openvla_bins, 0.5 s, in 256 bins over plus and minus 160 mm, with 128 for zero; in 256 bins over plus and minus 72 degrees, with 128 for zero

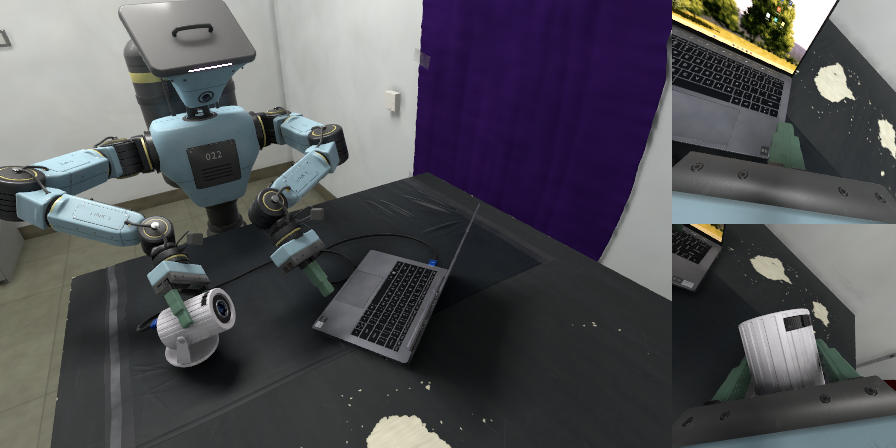R -258 183 735, 57 75 -34, -31 -18 -93, 81. L -20 134 788, 60 80 -9, -48 27 -83, 0. Camera 634, -6 -85 -53

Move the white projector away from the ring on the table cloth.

160 164 63 128 131 131 166 128 128 128 128 128 128 1
